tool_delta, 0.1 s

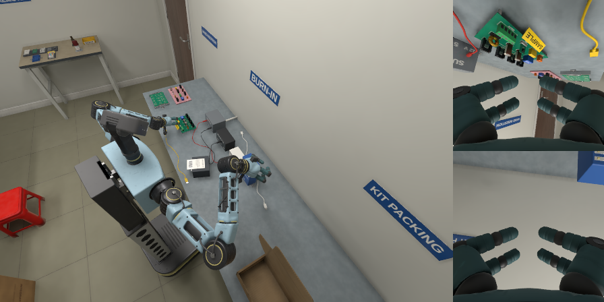R 188 753 506, 75 58 31, -47 14 87, 25, tips 19 -20 109, 19 20 109, -19 20 109, -19 -20 109. L -382 1029 1118, 25 57 78, -97 14 20, 26, tips 19 21 109, 19 -21 109, -19 -21 109, -19 21 109. Base. Camera 1146, 2 78 63, 100 -2 0

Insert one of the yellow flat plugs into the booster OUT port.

R500501500500500500501t500500499i500500500m500500500r500500500 L495510503500500495501t500500500i500499501r500500500 B500500500
